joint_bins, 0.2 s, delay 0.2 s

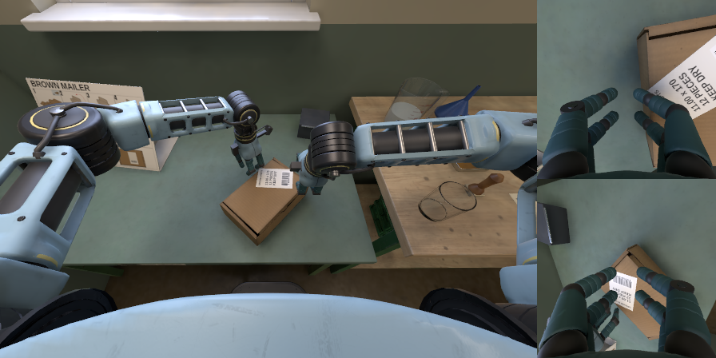R joints 93 43 -100 132 -116 83 92, 411 -100 172, 37 0 -93, -93 0 -37, 25, tips 18 -21 131, 19 21 131, -19 20 131, -19 -21 131. L joints 86 20 -102 79 -91 76 -82, 510 63 88, 0 0 -100, -79 -61 0, 19, tips 18 16 130, 19 -19 131, -19 -19 131, -19 19 132. Torso joints 722. Base. Head 0 57. Camera 124 0 608, 54 0 -84, 0 -100 0

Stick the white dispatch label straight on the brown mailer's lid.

128 138 127 131 126 115 104 91 128 125 128 128 131 128 128 131 128 128 125 128 132 131 130 127 131 132 123 58 129 129 129 128 128 128 128 128 128 128 128 128 128 128 128 128 128 128
